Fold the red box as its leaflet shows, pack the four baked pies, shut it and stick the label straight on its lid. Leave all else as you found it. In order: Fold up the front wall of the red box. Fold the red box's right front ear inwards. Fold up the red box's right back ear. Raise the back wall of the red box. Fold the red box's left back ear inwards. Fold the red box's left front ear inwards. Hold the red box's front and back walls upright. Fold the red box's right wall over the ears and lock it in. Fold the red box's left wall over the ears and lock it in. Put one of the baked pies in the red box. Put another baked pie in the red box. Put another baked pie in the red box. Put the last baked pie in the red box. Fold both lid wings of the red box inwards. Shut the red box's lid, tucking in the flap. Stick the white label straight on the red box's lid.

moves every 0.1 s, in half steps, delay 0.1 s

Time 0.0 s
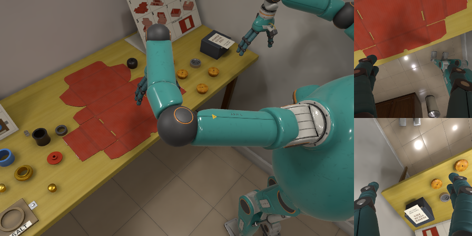C551 R594672484500600500408500461126t500425646i512574647m488574647e667628482 L496673412500600499592500540126t500575645i512426647m488426647e511622340

hold
B500501501
B500503502
B501507504
B501511506
B501514508
B501517510
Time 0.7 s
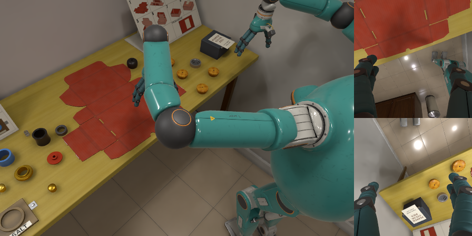C551 R590672483500600500408500460126t500425646i512574647m488574647e663628481 L493673410500600499591500541126t500575645i512426647m488426647e509622338

B502520512
B502523514
B502526516
B502529517
B502531518
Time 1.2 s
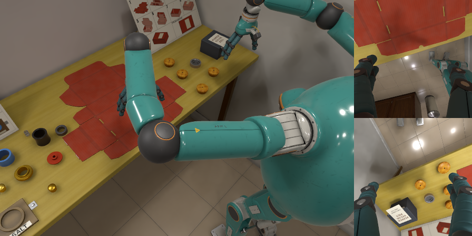C551 R574672477500600500411500455126t500425646i512574647m488574647e647628478 L481673399500600499589500545126t500575645i512426647m488426647e500622327

B502533519
B502534520
B503536522
B503537523
B502538523
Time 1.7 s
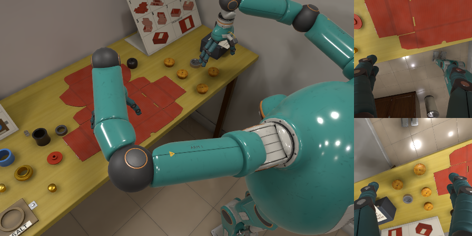C551 R550672465500600500414500449126t500425646i512574647m488574647e622628472 L462673380500600499586500552126t500575645i512426647m488426647e487622310

B502539523
B503539522
B503538522
B503538523
B502537523
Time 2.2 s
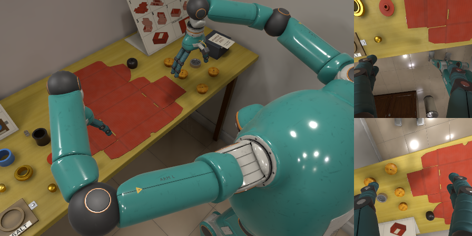C551 R522672448500600500419500441126t500425646i512574647m488574647e594628462 L443673356500600500581500559126t500575645i512426647m488426647e474622289

B502536522
B502535521
B503534519
B503532518
B502529518
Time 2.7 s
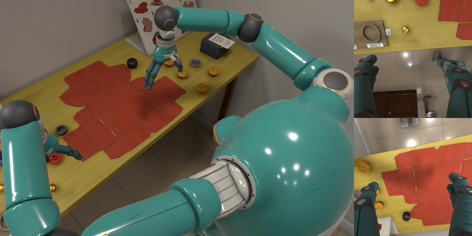C551 R498672431500600500424500435126t500425646i512574647m488574647e569628451 L427673333501600500576500565126t500575645i512426647m488426647e463622269

B501527517
B502524514
B502522512
B501519511
B501515510
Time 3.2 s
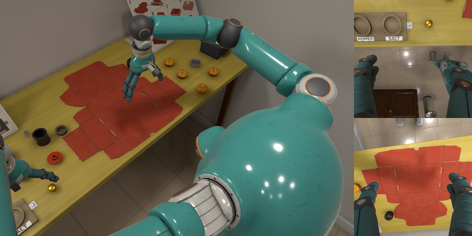C551 R482672417500600500428500431126t500425646i512574647m488574647e551628441 L416673315501600500572500570126t500575645i512426647m488426647e456622253

B501512508
B501509505
B501505503
hold
hold
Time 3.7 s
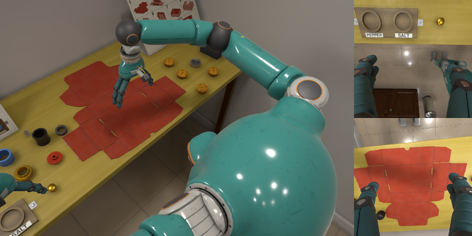C551 R475672411500600500430500429126t500425646i512574647m488574647e544628437 L412673307501600500570500572126t500575645i512426647m488426647e454622247

hold
hold
hold
hold
hold
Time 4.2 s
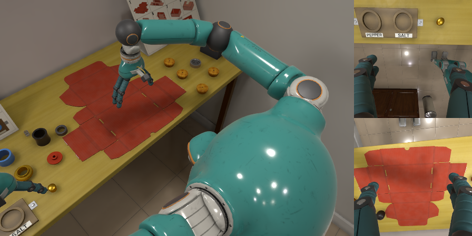C551 R475672412500600500430500429126t500425646i512574647m488574647e544628437 L412673308501600500570500572126t500575645i512426647m488426647e454622247

hold
E491498
E468494
E436489
E403483
E377478
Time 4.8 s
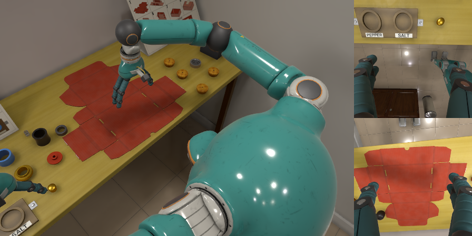C551 R475672412500600500430500429126t500425646i512574647m488574647e544628437 L412673308501600500570500572126t500575645i512426647m488426647e454622247

E362475
E360475
E373477
E398481
E432488
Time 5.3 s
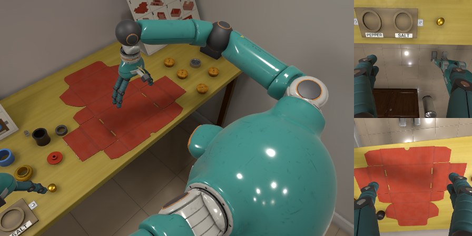C551 R475672412500600500430500429126t500425646i512574647m488574647e544628437 L412673308501600500570500572126t500575645i512426647m488426647e454622247

hold
hold
hold
hold
hold
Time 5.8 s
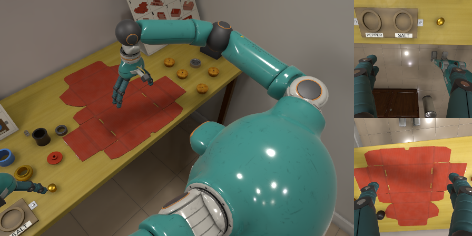C551 R475672412500600500430500429126t500425646i512574647m488574647e544628437 L412673308501600500570500572126t500575645i512426647m488426647e454622247

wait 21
R500502500503502500500
R499502501504504501500
R499504504507506501500
R497506506511508503500
R497508506514512503500
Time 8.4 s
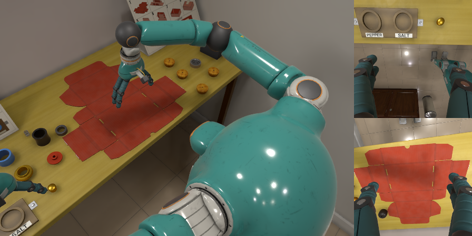C551 R475672412500600504427502431126t500425646i512574647m488574647e544628437 L412673308501600500570500572126t500575645i512426647m488426647e454622247

R497508506516514504500
R497508508518516507500
R496510510521518510500e500488497
R494512511523518511500e500486497
R494510511525520514500e499488496
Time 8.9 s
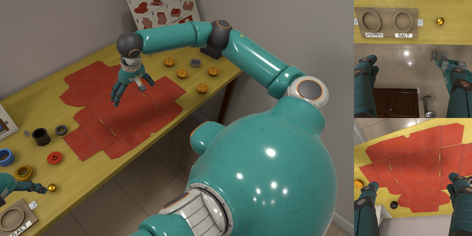C551 R474675415495598522418508444126t500425646i512574647m488574647e543626436 L412673308501600500570500572126t500575645i512426647m488426647e454622247

R494510511525520517500e497490497
R493508510527520521500e499486496
R491508511525520526500e499486496
R490504510525520528500e500484494
R491506508524518533500e499486496
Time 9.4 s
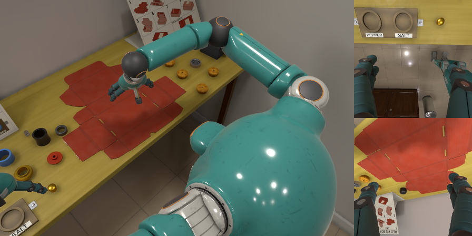C551 R471677419483587546408502462126t500425646i512574647m488574647e543622435 L412673308501600500570500572126t500575645i512426647m488426647e454622247

R491506506524516535500e499484496
R492504503520512540500e500484494
R486502497517506545500e501482496
R476500490513494550500e503482497
R465500476507478550500e504488501
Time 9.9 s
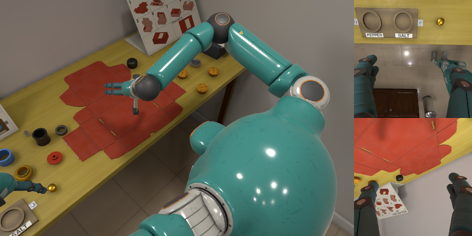C551 R468678419459565564409473469126t500425646i512574647m488574647e542618433 L412673308501600500570500572126t500575645i512426647m488426647e454622247

R449488460505460542500e508490506
R439482442507442533500e511498511
R438472426511430526500e517504517
R447466415520422520500e520508520
R461460404530418519500e521508521
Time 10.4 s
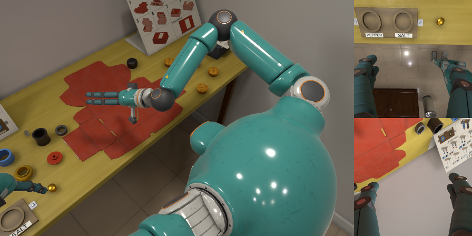C551 R452672404416541535447451431126t500425646i512574647m488574647e545616435 L412673308501600500570500571126t500575645i512426647m488426647e454622247

R479458405542416520500e524506524
R499448419559418523500e532496527
R517438443579424529500e545484531
R528430472595432536500e555472533
R535426490603440539500e565462531
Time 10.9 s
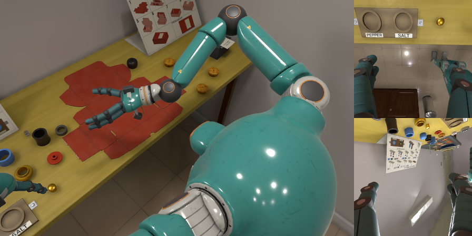C551 R451658381404519480520498402126t500425646i512574647m488574647e552615441 L412673308501600500570500572126t500575645i512426647m488426647e454622247

R542436489589444533500
R547458476559448517500
R545492466530454493500e534480509
R544512465510462473500e520482503
R547524470504470462500
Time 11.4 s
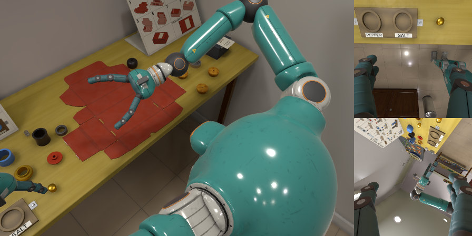C551 R463648375420525446558552438126t500425646i512574647m488574647e567606447 L412673308501600500570500572126t500575645i512426647m488426647e454623247

R548532483504478456500
R548530495509484458500e510490499
R548534509513490456500e510494501
R548536523516498456500e510494501
R547534533520502458500e508490500
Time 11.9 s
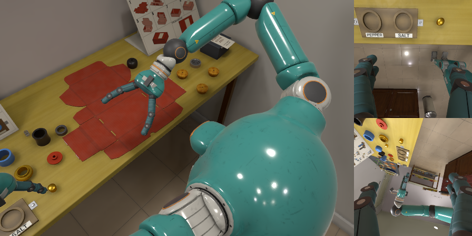C551 R477657373446557439583527452126t500425646i512574647m488574647e570603447 L412673308501600500570500572126t500575645i512426647m488426647e454622247

R542526540523506460500e507488499
R539524548524510462500e507492499
R537520557524516465500e507492499
R534514560526518469500e508490497
R534514560526520472500e504492499
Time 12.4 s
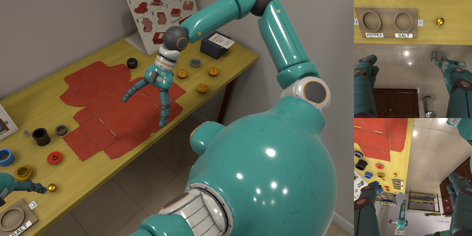C551 R488664387466584459584508447126t500425646i512574647m488574647e573601447 L412673308501600500570500572126t500575645i512426647m488426647e454622247

R529504561526522475500e506490497
R528502560524522476500e504494499
R527494558524522482500e506492497
R525496554523522483500e504494499
R521494550520522486500e501494499
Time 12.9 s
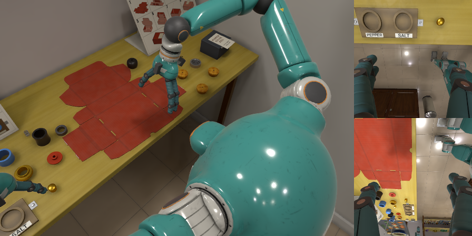C551 R497665404479597485573505432126t500425646i512574647m488574647e575599447 L412673308501600500570500572126t500575645i512426647m488426647e454622247

R518490544520520489500e503494497
R517490540518518490500e501496499
R514488534516514493500e503496497
R514494528511512494500e503498500
R511490523510512496500e501496499
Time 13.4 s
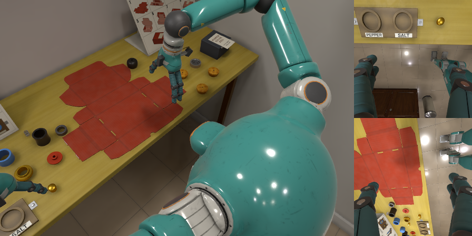C551 R502663416487599504561511422126t500425646i512574647m488574647e576598447 L412673308501600500570500571126t500575645i512426647m488426647e454623247

R508496517507510496500
R504494510
R501498504501502499500
hold
hold
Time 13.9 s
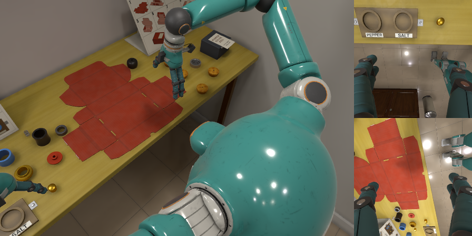C551 R503661419490599509557513419126t500425646i512574647m488574647e576597447 L412673308501600500570500572126t500575645i512426647m488426647e454622247

R500500500
hold
Rt500508500i500492500m500492500 L506498523500492500500t500492500i500509500m500509500
Rt500512500i500488500m500488500 L515494564501476499500t500488500i500512500m500512500
Rt500511500i500489500m500489500 L522492593500466497500t500489500i500511500m500511500e447556569
Rt500509499i500490499m500490499 L525492602500464497500t500491500i500511500m500511500e453528578
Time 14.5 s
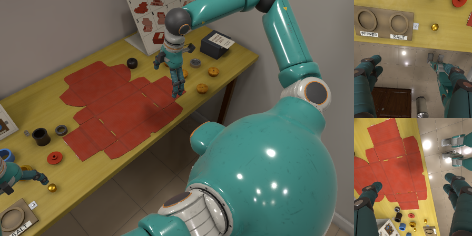C551 R503661419490599510557513419113t500434646i512564647m488564647e576597446 L414672316501600500561499579113t500566646i512436647m488436647e450628251

Rt500507500i500489500m500489500 L526490603500462497500t500493500i500511500m500511500e462504578
Rt500506500i500489500m500489500 L526492601500462497500t500494500i500511500m500511500e467500580
Rt500506500i500488500m500488500 L526488601501462499500t500494500i500511500m500511500e473494581
Rt500507499i500489497m500489497 L525490599501462499500t500494499i500511497m500511497e478488581
Rt500507500i500489493m500489493 L525494602500462497500t500493499i500511493m500511493e481490586
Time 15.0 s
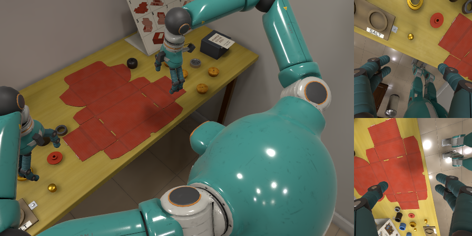C551 R503661419490599510557514419087t500445646i512548647m488548647e576597446 L421670344503600500530499595087t500556646i512451647m488451647e440631272

Rt500508500i500488487m500488487 L524490601501462499500t500492500i500512488m500512488e488486585
Rt500508498i500488487m500488487 L525490599501462499500t500491498i500512486m500512486e494484588
Rt500509494i500496493m500496493 L525490599501462499500t500491494i500504493m500504493e498490589
Rt500509491i500496495m500496495 L525492599501462499500t500491491i500504495m500504495
Rt500510488i500498498m500498498 L525492599501464499500t500490488i500502498m500502498
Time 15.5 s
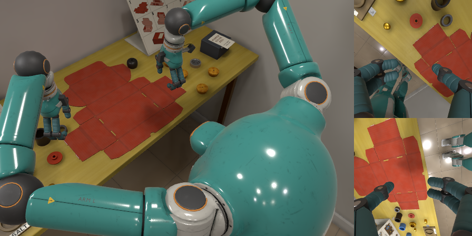C551 R503661419490599509557513419058t500457642i512533633m488533633e576597446 L428667372505600501494499600058t500543642i512467633m488467633e437628297

Rt500511493i500498499m500498499 L524490601503464497500t500489493i500501499m500501499
Rt500510498i500493497m500493497 L524490601501462499500t500489499i500506497m500506497
Rt500499501i500499500m500499500 L525490599501462499500t500502501i500501499m500501499
Rt500499496 L525490599501464499500t500501496
Rt500499495 L525492599501464499500t500501495i500498501m500498501
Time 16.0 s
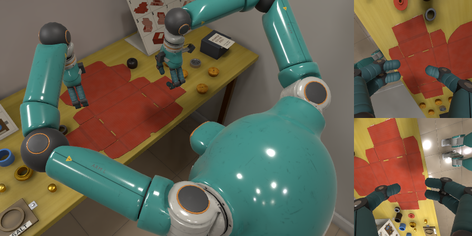C551 R503661419490599510557513419042t500468634i512528630m488528630e576597446 L435665399506600504460499592043t500532635i512472630m488472630e442626324

Rt500504498i500496499m500496499 L526490601501462499500t500495497i500504499m500504499
Rt500499500i500501500m500501500 L522490591501466499500t500501500i500499501m500499501
Rt500500499 L515494572501474499500t500497498i500502500m500502500
L511494559503478500500t500501499i500498501m500498501
L510494552501480501500
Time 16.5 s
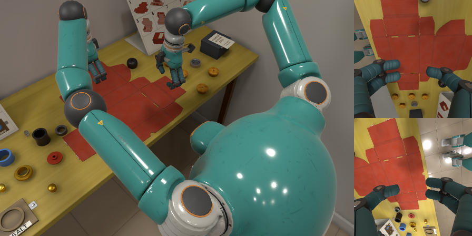C551 R503661419490599509557513419043t500469630i512529631m488529631e576597446 L441663423507600505435501576041t500530630i512472630m488472630e458622349

L508496534500488500500
L503498511500496500500
L497500500
hold
L500502500
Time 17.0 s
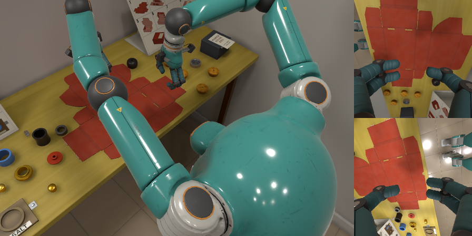C551 R503661419490599509557513419044t500469629i512530631m488530631e576597446 L442662429506600506429500570043t500531629i512471631m488471631e469620359

R500514503499500499500e493522513 L500516503e482512496
R499532504497500497500e481552530 L497538503497500497500e453532490
R497550503e473576544 L494560503e425554487
R497556503500500497500e473584544 L494562503497500497500e421562483
R499550499e476582538 L500548500e432556483
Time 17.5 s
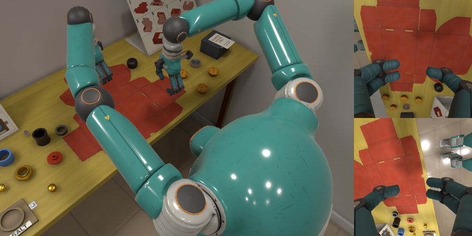C551 R503669420492599508557511419044t500469629i512530631m488530631e573607452 L442672429508600504429503570043t500531629i512471631m488471631e460627357

R503544497e480576531 L504540499e448552487
R503536497e483570525 L504534499e458548491
R500534500e483568523 L501532499501500501500e466548494
R500536500501500501500e484568518 L501532499e472548494
R501538499e483568517 L501532499e477546497
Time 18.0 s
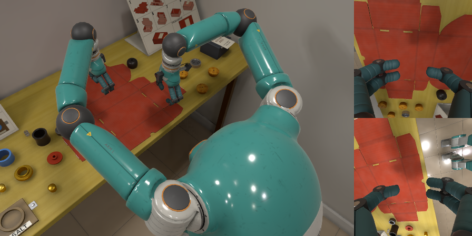C551 R503683420492599508557511419044t500469629i512530631m488530631e567628460 L442685429507600505429502570043t500531629i512471631m488471631e446642354

R501536499501500501500e483568514 L501532499501500501500e480546497
R501534499e483564511 L501530499e483544497
R501530499e483562508 L500528500e486540500
R501520499501500501500e483554506 L500516500503500500500e490532501
Re489532503 L500502500
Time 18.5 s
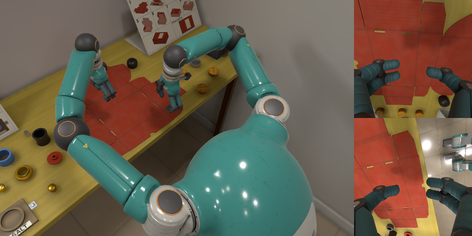C551 R503692419491599509557513419044t500469629i512530631m488530631e562647464 L442693429506600506429501570043t500531629i512471631m488471631e441654354

R499500499
hold
R500502500
hold
R500506500 L501508501
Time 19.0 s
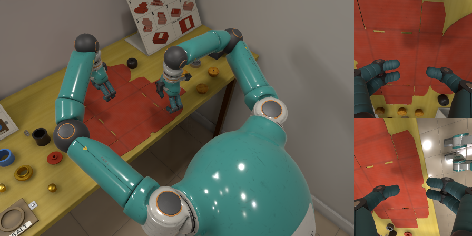C551 R503692419490599510557514419044t500469629i512530631m488530631e561650465 L442693429506600507429500570043t500531629i512471631m488471631e440656354

R497522497500502500500e499506501 L508540514493500496500
R493544493499504499500e496502499 L514578531486500491500
R490556493497504497500e493512501 L518600541484500490500
R492554494499504499500e490520501 L518600538487502490500
R492552491497506500500 L511580525492502494500
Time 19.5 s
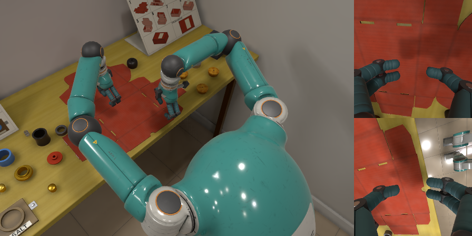C551 R502701418492599509555512417044t500469629i512530631m488530631e560652465 L446709435513599497430511570043t500531629i512471631m488471631e446663362

R493556490 L504564510
R490554490499504499500 L500546503
R492552491499506499500 L500544500
R494532494 L501532499
R499514501 L501528496497500497500
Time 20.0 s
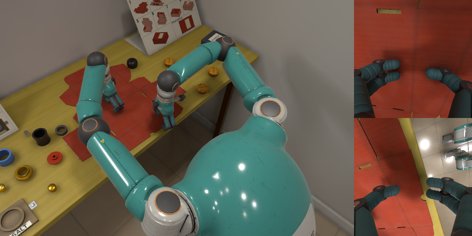C551 R500715415493599508551510415044t500469629i512530631m488530631e556660465 L446722438513599496430512570041t500529626i512471631m488471631e450670367

Lt500503505
Lt500504506
Lt500504507
Lt500505507i500499500
R497500503 Lt500506508
R496500504 Lt500506508
Lt500507508
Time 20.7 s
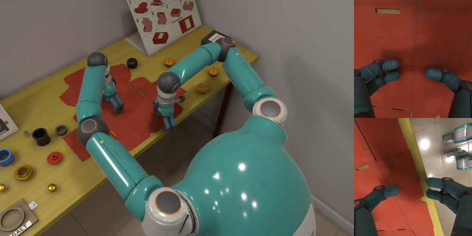C551 R500716415492599508551511415044t500469629i512530631m488530631e556661465 L446721438513599497430511570041t500529626i512470631m488471631e450670366

Lt500508508
Lt500508509i500501500
Lt500509509
R497506503
R497520503 L503534497t500510508
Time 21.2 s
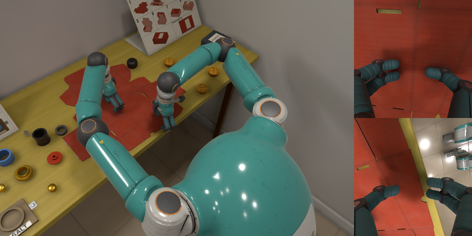C551 R500715415492599508551511415044t500469629i512530631m488530631e556661465 L446721438512599497430511570041t500529629i512470630m488471631e449670366

R499532501
R499534501 L501536496t500511508
R494528506 L501538496t500512508
R489518511
R484510515 L503540497t500513508
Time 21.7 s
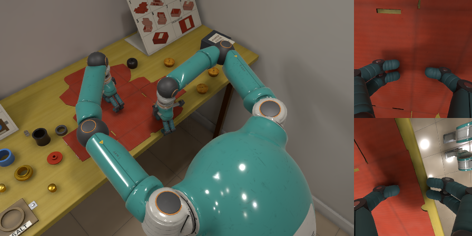C551 R500722415492599508551511415044t500469629i512530630m488530630e556664465 L446721438512599498430510570040t500528629i512470630m488471631e449670366

R482510518 Lt500513508
R484510518 L503542497t500514508
R490510513500500500500
Ri500500502 Lt500514509
Rm500497501 Lt500514509
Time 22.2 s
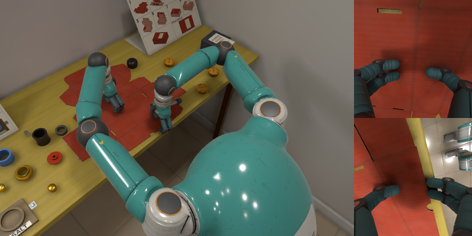C551 R497722417493600507552510415045t500469629i512530630m488532630e556665465 L447721438511599498429509570042t500530628i512470630m488471631e449670366

Lt500515509
R493506510494504508500m500496501
R496500510482510527500i500500502 Lt500515509
R496496510469510542500m500495501 Lt500516509
R491494508464500549500i500501503m500494500e620528530
R486494508470482549500i500502502m500493499e610524517 Lt500516508
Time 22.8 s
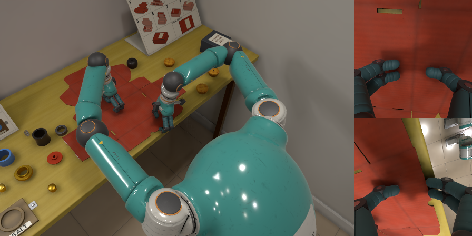C551 R497721417476597495547506412045t500469629i512529630m488534632e568668469 L447721438511599498429509570042t500530629i512470630m488471631e449670366

R479492507484462547500m500492498 Lt500516508
R479490504504448541500m500492497
R483488503530440530500m500494498
R484488499551442514500i500495499m500501499
R483490497565454492500i500492498m500504500 Lt500516507
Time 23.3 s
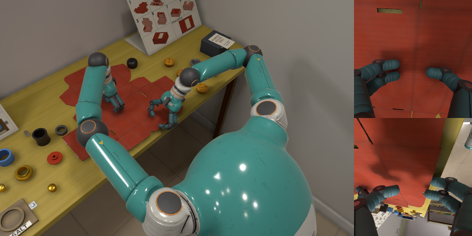C551 R494718416450583474572523435045t500469629i512537633m488526630e586672472 L447721438511599498429509570042t500530629i512470630m488471631e449670366

R482490499569472471500i500490497e366442475 L500542497
R477488506568496455500i500488497
R476482518551518461500i500488497
R473476532521536482500i500486496 Lt500511507
R472474545496546501500i500484496 Lt500509507i500499501
